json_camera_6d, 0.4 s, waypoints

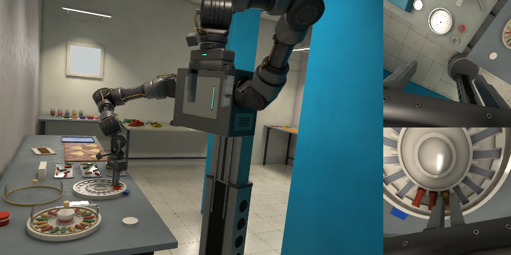R -366 266 1431, -9 99 13, -65 -16 75, 11. L 39 -69 737, -9 99 13, -66 -16 74, 110. Base. Camera 509, 9 -99 -13
{"right": {"position": [-0.366, 0.266, 1.431], "rotation": [-0.758, 0.014, -0.652, -0.645, -0.160, 0.747], "gripper": 0.011}, "left": {"position": [0.039, -0.069, 0.737], "rotation": [-0.746, 0.016, -0.665, -0.659, -0.158, 0.736], "gripper": 0.110}, "base": [0.000, 0.000, 0.000]}

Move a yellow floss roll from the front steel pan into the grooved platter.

{"right": {"position": [-0.366, 0.268, 1.431], "rotation": [-0.753, 0.016, -0.658, -0.652, -0.160, 0.742], "gripper": 0.014}, "left": {"position": [0.039, -0.069, 0.737], "rotation": [-0.746, 0.016, -0.665, -0.659, -0.158, 0.736], "gripper": 0.110}, "base": [0.000, 0.000, 0.000]}
